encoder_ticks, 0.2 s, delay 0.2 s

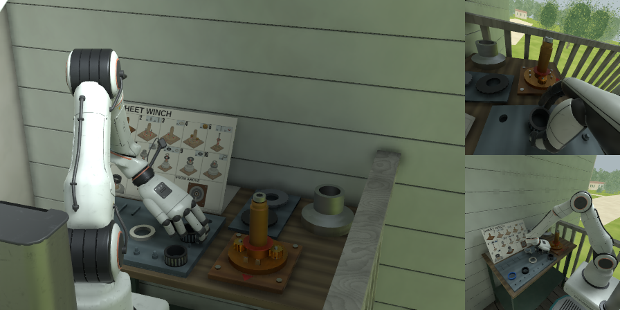R joints -21 28 115 -66 75 153, 558 0 48, 34 -16 -93, -44 -90 0, 68, tips 21 22 177, 33 111 178, 9 111 178, -14 57 93, -30 56 84. Torso joints 500. Base. Camera -803 -580 952, 86 29 -42, 32 -95 1
1815,2365,3351,1302,2896,3791,68,21,22,177,33,111,178,9,111,178,-14,57,93,-30,56,84,500,0,0,2048

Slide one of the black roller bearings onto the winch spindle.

1813,2369,3350,1295,2898,3791,55,21,28,177,33,103,178,9,103,178,-14,56,93,-30,56,84,500,0,0,2048
